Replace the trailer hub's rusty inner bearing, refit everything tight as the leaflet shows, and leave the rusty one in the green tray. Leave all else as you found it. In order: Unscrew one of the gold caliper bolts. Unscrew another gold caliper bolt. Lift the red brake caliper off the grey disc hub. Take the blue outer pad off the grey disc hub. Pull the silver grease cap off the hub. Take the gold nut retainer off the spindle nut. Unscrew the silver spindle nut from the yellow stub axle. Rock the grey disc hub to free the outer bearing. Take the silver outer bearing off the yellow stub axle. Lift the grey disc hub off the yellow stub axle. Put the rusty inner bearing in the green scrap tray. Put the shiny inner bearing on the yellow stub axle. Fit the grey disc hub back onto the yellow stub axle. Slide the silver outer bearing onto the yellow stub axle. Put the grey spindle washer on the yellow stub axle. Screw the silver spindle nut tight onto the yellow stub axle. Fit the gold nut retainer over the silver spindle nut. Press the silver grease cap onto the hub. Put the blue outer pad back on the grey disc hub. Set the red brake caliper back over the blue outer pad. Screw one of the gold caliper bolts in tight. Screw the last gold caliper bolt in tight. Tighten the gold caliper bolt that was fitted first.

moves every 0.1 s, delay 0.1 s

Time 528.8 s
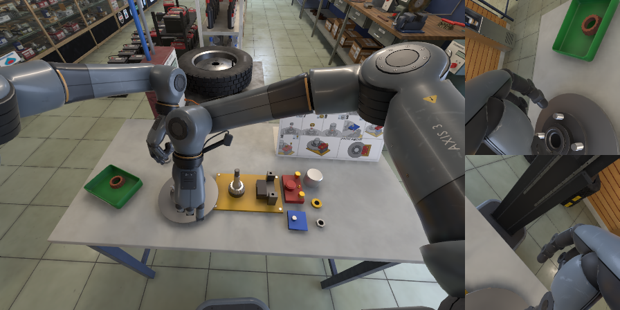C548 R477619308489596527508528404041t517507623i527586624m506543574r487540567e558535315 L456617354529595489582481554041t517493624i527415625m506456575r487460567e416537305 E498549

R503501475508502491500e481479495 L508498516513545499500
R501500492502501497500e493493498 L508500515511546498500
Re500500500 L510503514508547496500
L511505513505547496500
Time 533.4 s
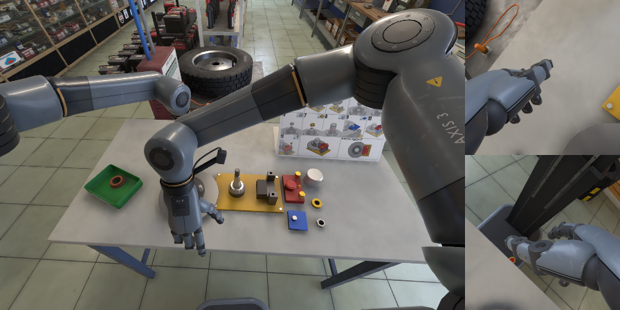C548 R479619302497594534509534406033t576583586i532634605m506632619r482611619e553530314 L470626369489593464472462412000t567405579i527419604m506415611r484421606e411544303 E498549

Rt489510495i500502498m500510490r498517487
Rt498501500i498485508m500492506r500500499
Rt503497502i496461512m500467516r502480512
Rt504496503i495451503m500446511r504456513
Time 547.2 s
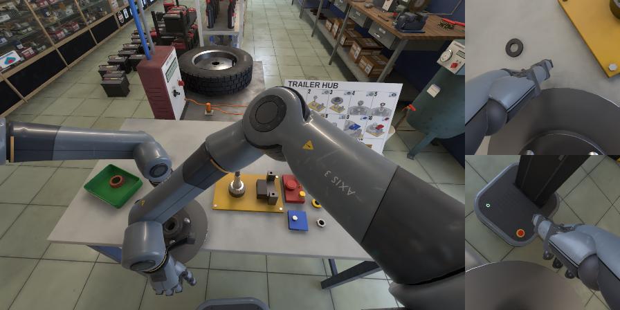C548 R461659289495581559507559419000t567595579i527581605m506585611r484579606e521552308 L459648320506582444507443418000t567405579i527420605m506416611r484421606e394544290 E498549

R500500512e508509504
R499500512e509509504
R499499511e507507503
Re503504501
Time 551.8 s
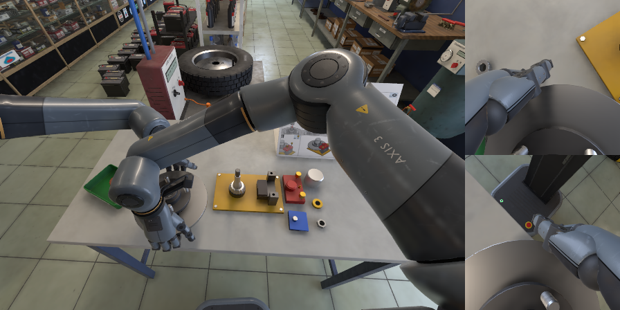C548 R462628307495580560508560420000t567595579i527581605m506585611r484579605e536538312 L460629332506582443507442419000t567405579i527419605m506416611r484422606e395536288 E498549

R504470501 L505469499
R507472502i500495497 L508472500
R511476504 L512475502
R514479506 L516478504
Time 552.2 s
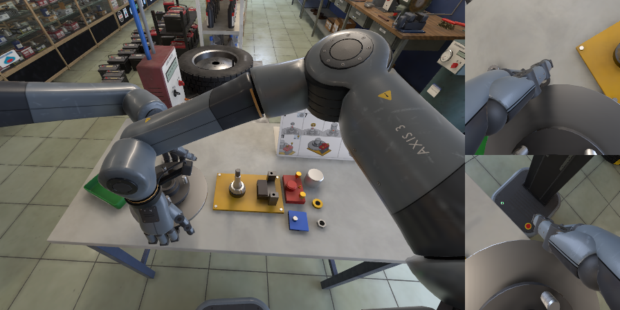C548 R464618308495580560508560420000t567595579i527581604m506585611r484579605e541533312 L462619333505582443507442418000t567405579i527419604m506416611r484422605e396533288 E498549

R517483507 L519483505r500505497
R519487507 L521486506
R522490508 L523489507
R524492509i500495498 L526491508
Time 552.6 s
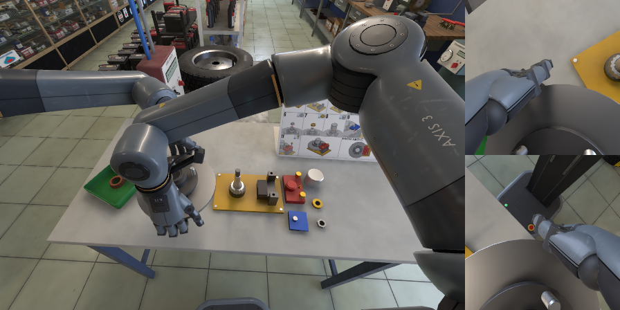C548 R471614311495580560508560420000t567595579i527581604m506585611r484579605e549530313 L469615336505582442507442419000t567405579i527419604m506416611r484421605e401533293 E498549

R526493509i500495499 L528493509e520496515
R527494510 L529493509i499506498r501506498e522496515
R528494511 L529492510e523498515
R529493510 L530491510
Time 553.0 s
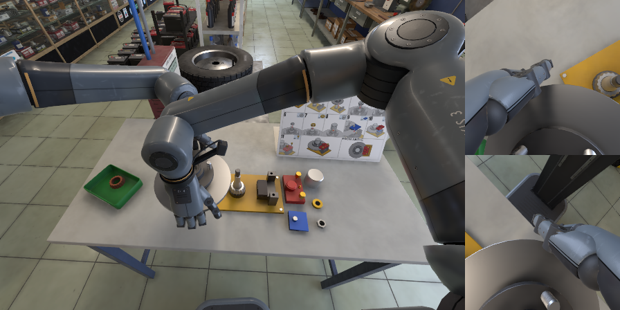C548 R481614316495580559508560420000t567595579i527581605m506585611r484579605e560530313 L480616341505581442507442419000t567405579i527419604m506416611r484421605e411534300 E498549

R528493510r501493498 L530491510
R528493510 L530492510
R527493510 L528492510
R526493509 L527492509
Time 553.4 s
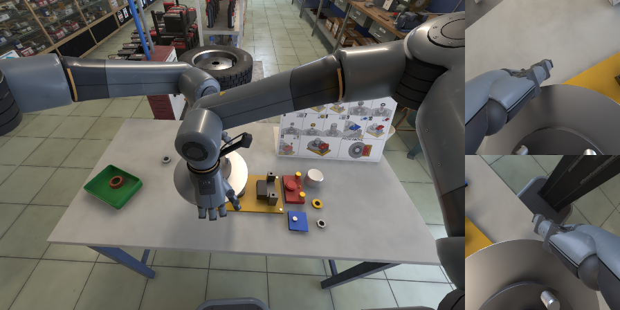C548 R494614322495580559508560420000t567595579i527581605m506585611r484579606e572530311 L492616347505581442507442419000t567405579i527419604m506416611r484421606e421537306 E498549

R523493508r501493497 L525491508
R521493507 L523491507
R519493506 L521491506
R517493505 L519491505
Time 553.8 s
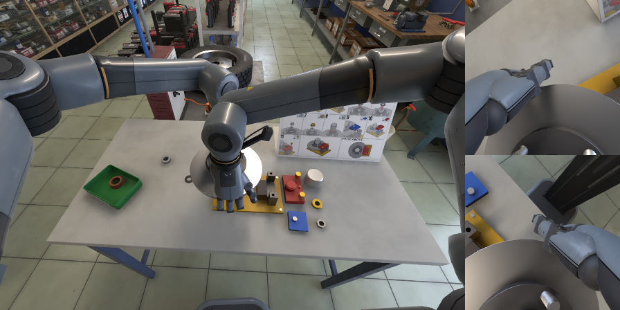C548 R503614326495580559508559420000t567595579i527581605m506585611r484579606e581530308 L502616351505581442507442419000t567405579i527419605m506416611r484421606e431539309 E498549

R514493504 L515491504
R511493502r501493496 L512492502
R507493500 L508492500i499506498
R503493499i499494498 L505491499
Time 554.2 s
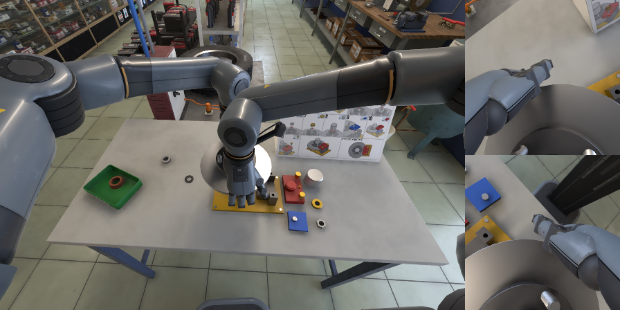C548 R509615329495581559508559420000t567595579i527581605m506585611r484579606e585530306 L508616353505581442507442419000t567405579i527419605m506416611r484421606e436540310 E498549

hold
R500492498
hold
hold
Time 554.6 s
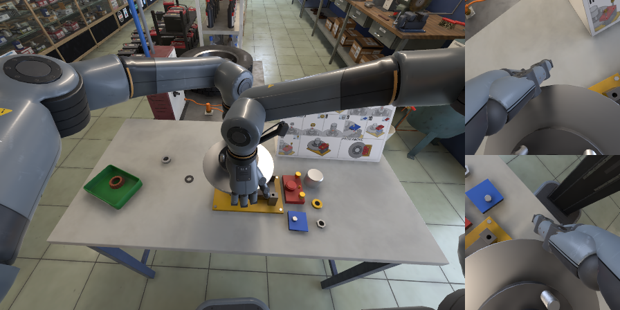C548 R510615329495581559508559420000t567595579i527581605m506585611r484579605e586530306 L508616354505581442507442419000t567405579i527419605m506416611r484421606e436540310 E498549

R499494498 L500493498
R498496497e500496499 L500495498r500505498
R498500497e499498500 L499498497
R498502497e500503501 L499501497
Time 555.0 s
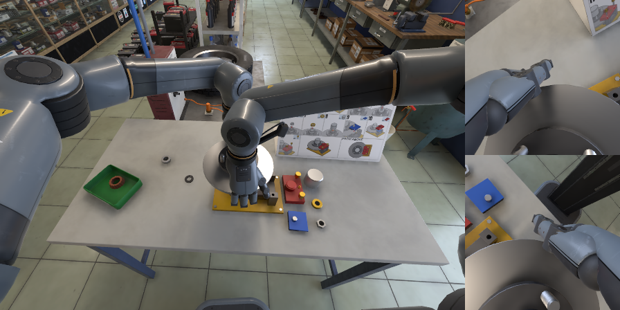C548 R510616329495581559508559420000t567595579i527581605m506585611r484579605e585530306 L508617354505581442507442419000t567405579i527419605m506416611r484421606e436541310 E498549

R499505497 L500505498
R499508497i499494497 L501507498
R499510497499500501500 L501509498i499507498
R499511497 L501511498
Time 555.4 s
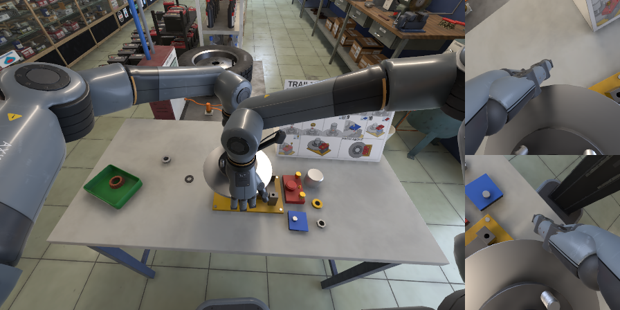C548 R510622329495580559508560420000t567595579i527580604m506585611r484579605e583533307 L508624354505581442507442419000t567405579i527419605m506416611r484421606e437544311 E498549

R500513497 L500512498
R499514497 L500512497
R499513497i500495498 L500512498
R500512497r501493497 L501512498r501506497e506501501
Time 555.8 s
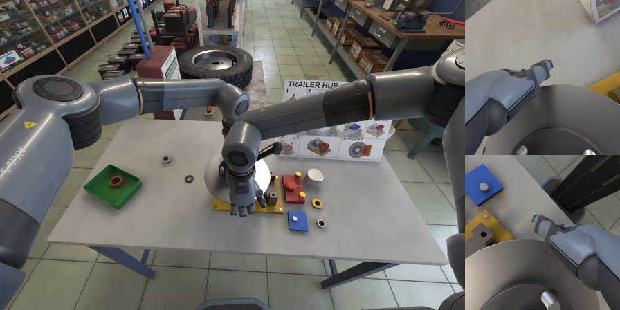C548 R510631329495580560508560420000t567595579i527580604m506585611r484579605e582537309 L508632354505581442507442419000t567405579i527419605m506416611r484421606e438549311 E498549

R499511497 L501511498e505502501
R499509497i500496499 L501508498i499506497
R499506497 L501505498
R499504497 L500503498
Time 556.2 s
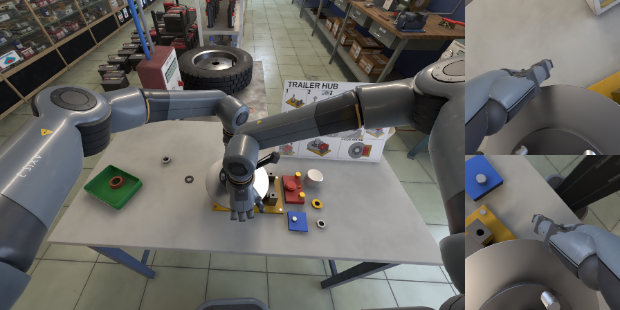C548 R510639329495580560508560420000t567595579i527581605m506585611r484579605e580541311 L508640353505581442507442419000t567405579i527419605m506416611r484421605e440553311 E498549

R500501497 L500499498
R500498497r501493498 L501497498
Li499506497
hold
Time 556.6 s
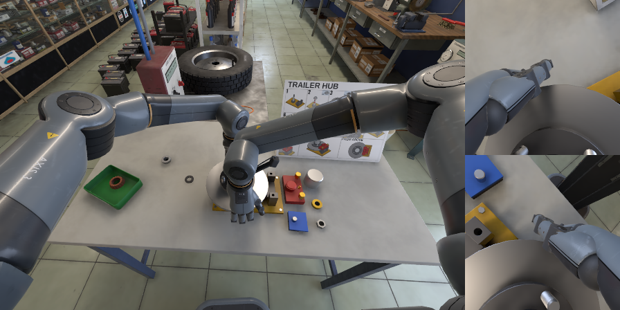C548 R510641329495580560508560420000t567595579i527581605m506585611r484579606e580543311 L508642353505581442507442419000t567405579i527419605m506416611r484421605e440554311 E498549

hold
R499493497 Li499505497
R499494497r501493497 L501493498
R499496497 L501495498
R499498497 L501497498
R499499497 L500499499i499505498
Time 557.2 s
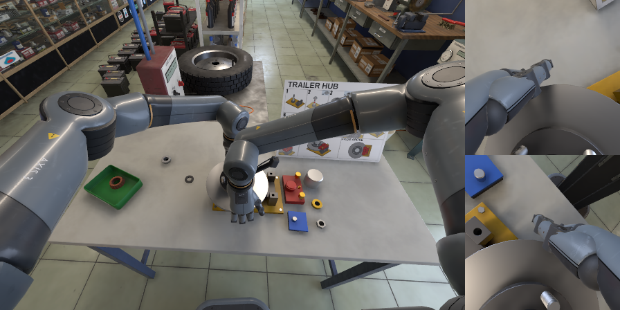C548 R510642329495580560508560420000t567595579i527581605m506585611r484579606e579543311 L508643353505582442507442419000t567405579i527419604m506416611r484421605e440555311 E498549

R499500497i500495498r501493496 L500499499
R499501497 L500500499
R499501497 L501500499
R499501497 L501500499
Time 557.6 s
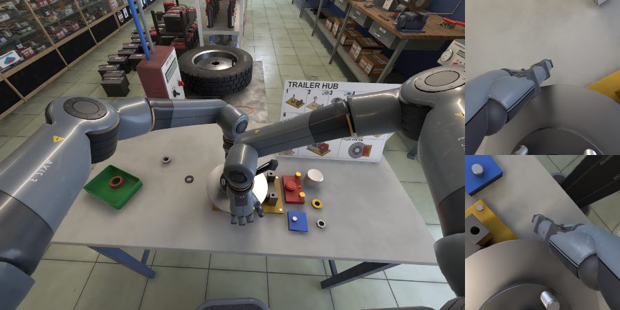C548 R510645329495580560508560420000t567595579i527581605m506585611r484579605e578545312 L508647353505581442507442419000t567405579i527419604m506416611r484421605e441557311 E498549

R500502497 L501501498r500504498
R500502497 L500502498
R500503498i500499499r500497499 L500503498
R500503498 L500503499i500501500r500501500
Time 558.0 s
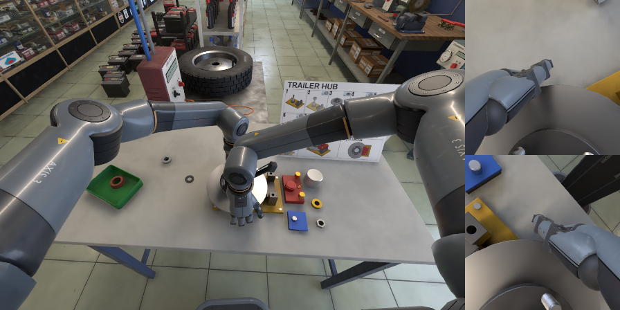C548 R509647330495580560508560420000t567595579i527577603m506585611r485575603e578547313 L508648354505582444507443418000t567405579i527423603m506416611r484424604e442558312 E498549

Ri500503501r500500501 L499503499i500499501r500500501
Ri500504502r500501501 Li500497502r500497502
R501500500r500504502 Li500496502r500497502
Rr500504501 Li500497501r500497501
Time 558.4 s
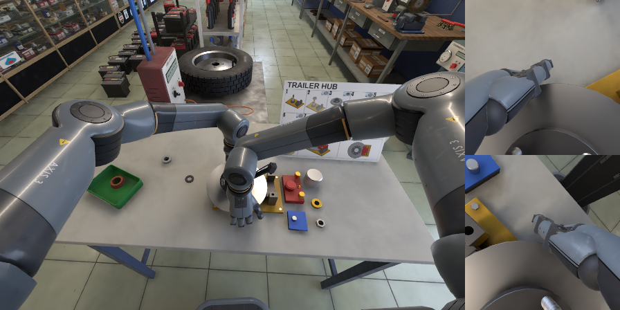C548 R509648330495581559508559420000t567595579i527580604m506585611r485575604e578547313 L508649354505583444507444418000t567405579i527421604m506416611r484423605e442558312 E498549

Rr500504501
L500499500
hold
hold
L501499499
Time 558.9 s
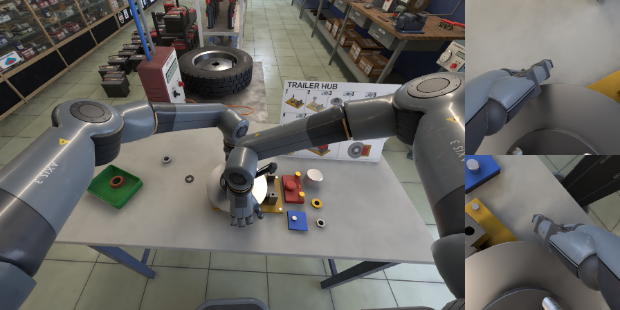C548 R510648330495581559508559420000t567595579i527581605m506585611r484579605e578547313 L508649354505583444507444417000t567405579i527419605m506416611r484421606e442558312 E498549

hold
hold
hold
R500499491 L499499509
R501498482 L498497518
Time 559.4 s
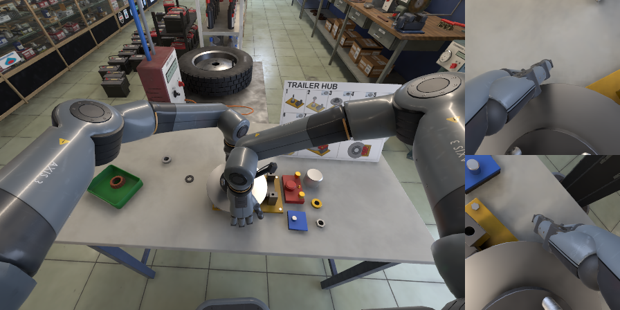C548 R510648329495581559508559420000t567595579i527581605m506585611r484579605e579547313 L508649355505583444507444417000t567405579i527419605m506416611r484421606e443558312 E498549

R502493479 L498491520
R502486481 L498482518
R501473488e505481496 L498469511
R502463495499498500500e509476493 L493462504502499500500
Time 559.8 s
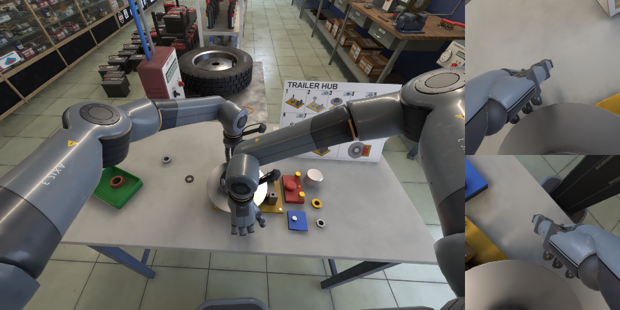C548 R510643321494581559508559420000t567595579i527581605m506585611r484579605e580542312 L507643363505583444507444418000t567405579i527419605m506416611r484421606e445557312 E498549

R510464497496487499500 L472471506509496499500
R520471494492474498500 L450486510516492498500
R528482492489463495500 L439495511518491497500
R533490491487456493500 L438497512518491497500e450476481
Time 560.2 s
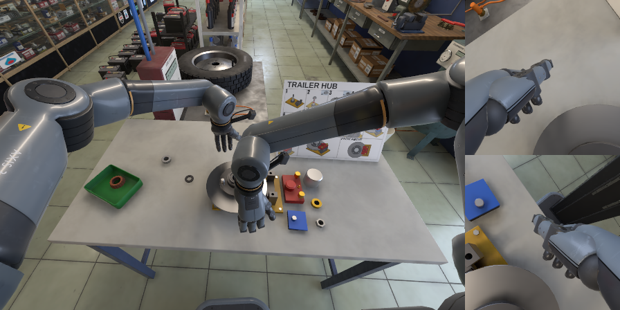C548 R516629318482586548531552420000t567595579i527581605m506585611r484579605e591535306 L493633367510591460514459410000t567405579i527419605m506416611r484421606e424545309 E498549

R534494490488453490500 L438499512519492498500e457479479
R534495490490452488500 L438499511519492499500
R533495489492452486500 L439500510518492500500
R533496489494452486500 L441501510516494500500
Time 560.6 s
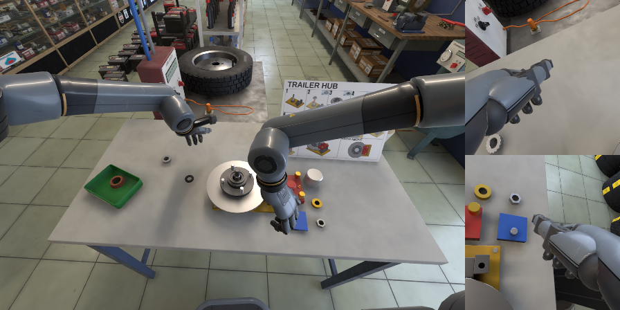C548 R531626313473595515584531455000t567595579i527581605m506585611r484579605e595532302 L466633373517598489525485404000t567405579i527419605m506416611r484421606e406537299 E498549

R535502494498452487500e505486492 L447505507510497500500
R538508499500451490500e509487487 L452509504504498500500
R539513503502450492500e519490481 L455511502
R540516505503450494500e527493472 L460510502
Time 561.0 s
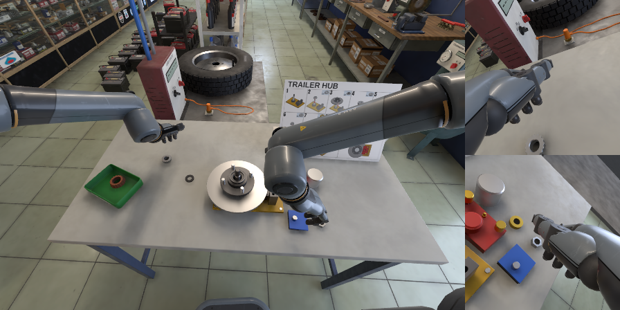C548 R547628311487599497596514523000t567595579i527581605m506585611r484579605e601526296 L443636377518598503529497404000t567405579i527419605m506416611r484421606e398538292 E498549

R540517505504450495500e534494461 L476506500
R539516504505451496500e539497449 L491501500
R533513503505458497500
R528511503505465498500 L501500500500500501500
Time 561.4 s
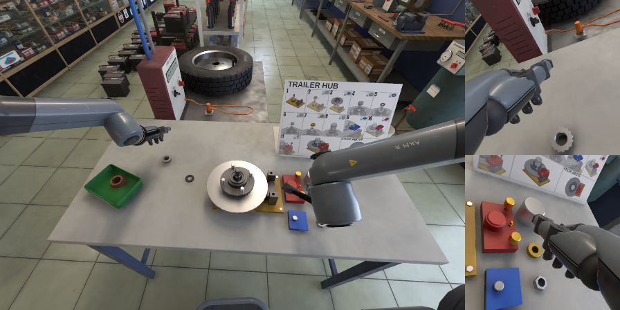C548 R565635313497600496556505582000t567595579i527581605m506585611r484579605e617525275 L434638377518598503529497404000t567405579i527419605m506416611r484421606e396539290 E498549

R524509504505469499500
R515506502503480499500e519516448 L500500500
R506503500502492499500
hold
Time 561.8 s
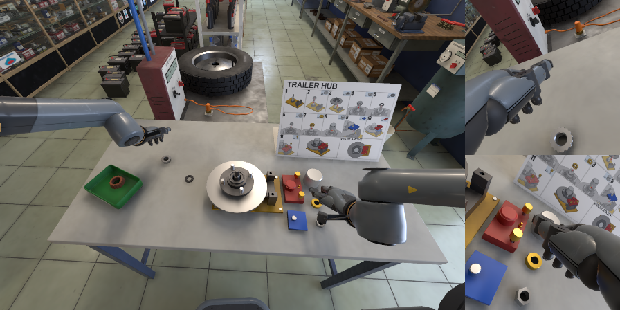C548 R573638314500600499523501597000t567595579i527581605m506585611r484579605e624530256 L434638377517599503529498404000t567405579i527419605m506416611r484421606e395539291 E498549

hold
hold
hold
hold
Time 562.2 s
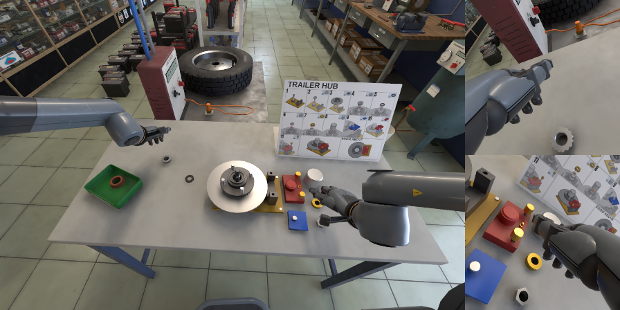C548 R573639314500600500522500598000t567595579i527581605m506585611r484579605e625530255 L434638377517599503529497404000t567405579i527419605m506416611r484421606e396539290 E498549

L501500499
hold
hold
hold
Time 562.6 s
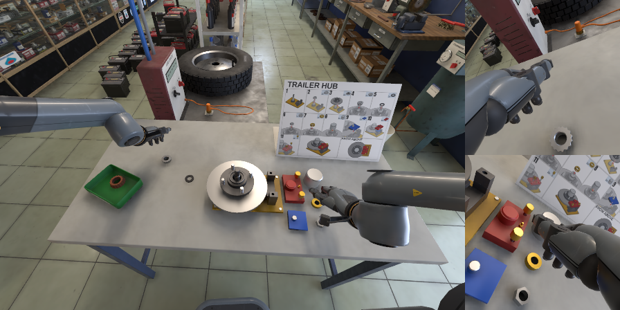C548 R573639314500600500522500597000t567595579i527581605m506585611r484579605e624530255 L435638377517599503529498404000t567405579i527419605m506416611r484421606e396539290 E498549

hold
Lt501501501i500500501
Lt509516510i500496509m500507498r500502499
Lt509546529i501487517m500521490r501515494
Lt485575541i501480516m500533478r502530480
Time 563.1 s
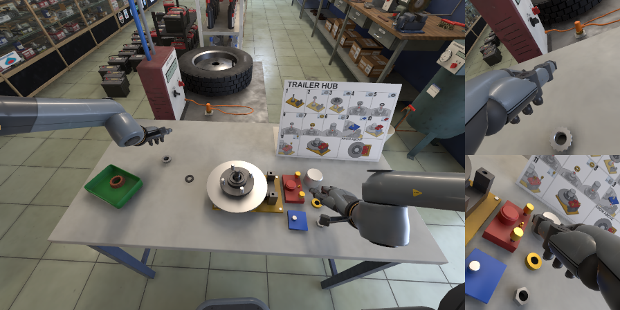C548 R573639314500600500522500597000t567595579i527581605m506585611r484579605e624530255 L435638377517599503529497404000t576422591i528412616m506425608r485426604e396539290 E498549

Lt445589532m500531473r502532468
Lt447564515i501492502m500517479r501521473
Lt466535499i501497500r500508485
Lt486513497m500502493r500501494
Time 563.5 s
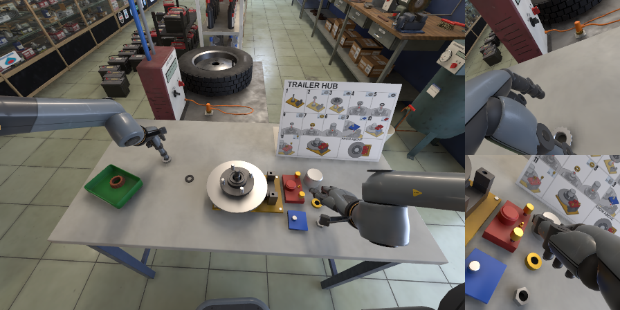C548 R573639314500600500522500597000t567595579i527581605m506585611r484579605e624530255 L435638377517599503529498404067t524509623i529395624m506455580r487459571e396539290 E498549

Lt493504499m500501495r500501495
Rt501499501i500501501
Rt509485510i500505509m500502502r500497499
Rt509455529i501513517m500507507r501486495 Lt499500500
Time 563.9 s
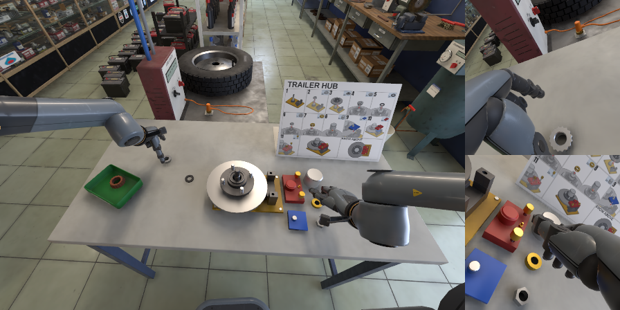C548 R573639314500600500522500597000t570592582i527583608m506585611r484579605e624530255 L435638377517599503529497404071t518513622i529395624m506456575r487459567e396539290 E498549

Rt486426541i501520516m500514511r502470482
Rt445411532m500515510r502468471
Rt447435515m500513506r501478470
Rt466464499i500504499m500508502
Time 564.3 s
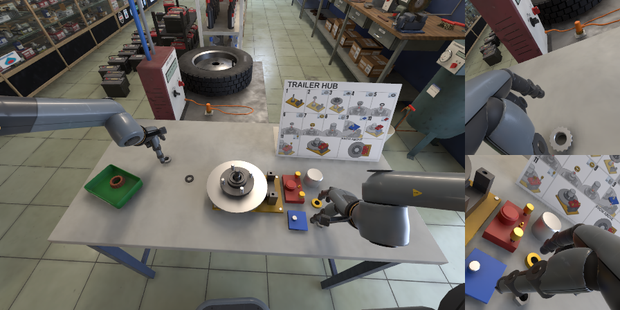C548 R573639314500600500522500598087t533500625i529603624m506603624r487543576e624530255 L435638377517599503529497404071t517513622i529395624m506456575r487460567e396539290 E498549

Rt486487497i500503500
Rt492496498m500501500r500499496
hold
hold
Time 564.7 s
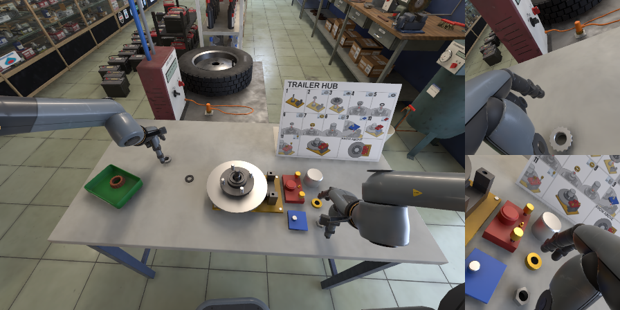C548 R573639314500600500522500597096t518488622i529606623m506607624r487540567e624530255 L435638377517599503529497404071t517513622i529395624m506456575r487460567e396539290 E498549

Rt499499500
L500502500t500495501i500505501
L500505501t500490502i499510501
L500508501t500489501i499511500
L499509501t500488500i499512500
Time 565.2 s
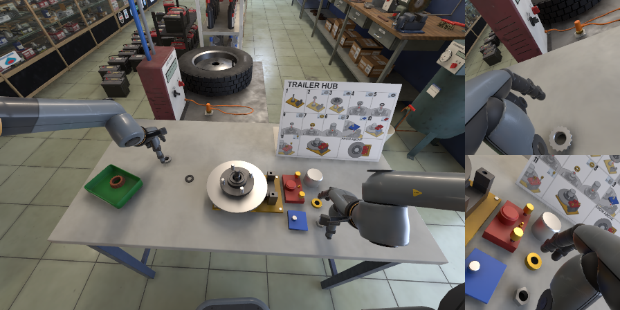C548 R573639314500600500522500597096t517487622i529606623m506607624r487540567e624530255 L435640377517599503529497404059t517506624i528403625m506456575r487460567e396540291 E498549

L499509501t500489500i499512500
L499509501t499494500i499506500
L499509500t500493500i500505500
L499509500t500494500i500503500
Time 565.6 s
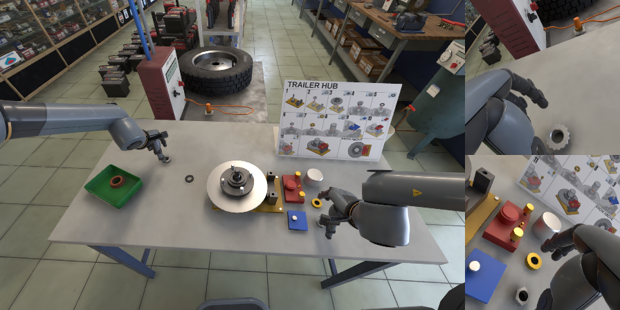C548 R573639314500600500522500597096t517487622i529606623m506607624r487540567e624530255 L434644378517599502529497404042t517494624i527415625m506456575r487460567e397542292 E498549

L500509501t500499500i500502500
L500509501t500499500i500502500
L500508500t500494500i499508500m500501498r500500498
L500508500t500501500i500501500m500501500r500501500
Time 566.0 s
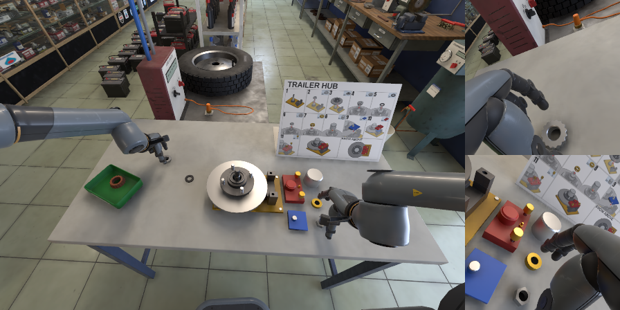C548 R573639314500600500522500597096t517487622i529606623m506607624r487540567e624530255 L434648378517599502529497404036t517490624i527419625m506456575r487460566e398545293 E498549

L500507500t500501500i500498500r500500501
L500507500m500500501
L500508500i500498500
L500508500
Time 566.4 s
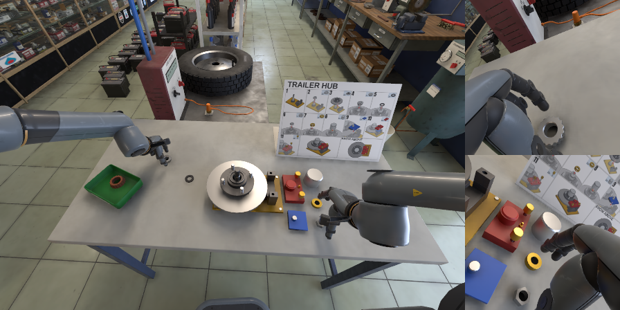C548 R573639314500600500522500597096t517487622i529606623m506607624r487540567e624530255 L434651378517599503529497404035t517490624i527419625m506457575r487460567e399547294 E498549

L500506500
hold
hold
hold
